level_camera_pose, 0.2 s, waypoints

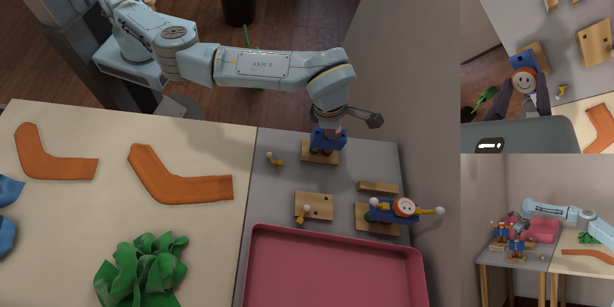R 227 551 320, 32 94 -12, -35 0 -94, 39. Camera 701, -5 90 44, 100 5 0
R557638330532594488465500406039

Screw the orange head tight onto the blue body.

R556638331526594478435500424001
